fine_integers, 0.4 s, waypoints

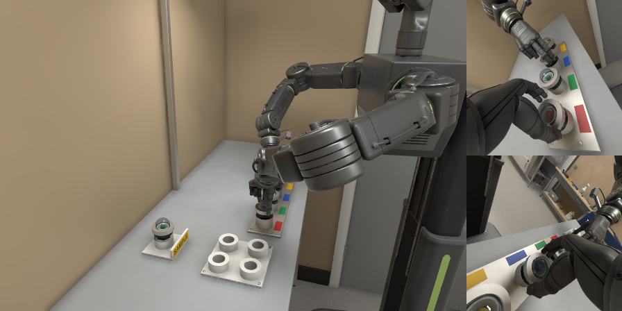R 367 -101 71, 1 -2 -100, -27 96 -2, 60, tips 13 2 104, 20 75 106, 5 76 105, -8 33 51, -18 34 46. L 393 72 70, -2 2 -100, -29 96 2, 61, tips 12 -2 104, 21 -75 105, 5 -75 105, -9 -34 49, -19 -35 44. Base. Camera 376 892 547, 13 -92 -37, -99 -14 1
36655,-10096,7071,-4264,31058,-253,6044,1289,230,10449,2009,7502,10572,519,7567,10536,-797,3313,5104,-1821,3384,4609,39291,7230,7016,4641,-30931,-279,6113,1245,-171,10437,2067,-7549,10533,488,-7539,10537,-865,-3448,4897,-1853,-3491,4410,0,0,0

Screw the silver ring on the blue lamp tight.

36596,-10155,6935,-16369,26832,-28,5982,1291,276,10447,2011,7490,10570,520,7503,10532,-800,3331,5419,-1720,3237,4901,39420,7568,6813,16411,-26782,-39,5981,1275,-280,10440,1969,-7546,10534,485,-7480,10540,-863,-3406,5183,-1766,-3301,4901,-1,16,1
